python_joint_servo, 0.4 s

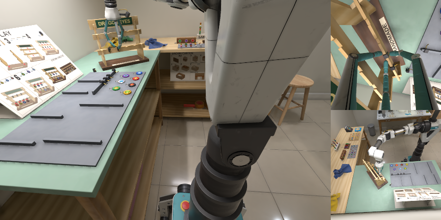R joints 77 81 -59 65 -105 92 94, 510 -705 942, 11 -15 -98, 39 91 -9, 27, tips 0 -20 199, 17 10 199, -18 10 199. Torso joints 299. Base. Camera 118 256 1143, 10 -81 -58, -99 -9 -5
arm.servo_j([1.337, 1.415, -1.022, 1.128, -1.832, 1.610, 1.641])
arm.gripper.move(0.027)
arm.move_thumb(0.000, -0.020, 0.199)
arm.move_index(0.017, 0.010, 0.199)
arm.move_middle(-0.018, 0.010, 0.199)
torso.move(0.299)
base.move(0.000, 0.000, 0.000)

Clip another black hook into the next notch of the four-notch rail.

arm.servo_j([1.370, 1.415, -1.004, 1.139, -1.849, 1.658, 1.641])
arm.gripper.move(0.028)
arm.move_index(0.017, 0.009, 0.199)
arm.move_middle(-0.017, 0.010, 0.199)
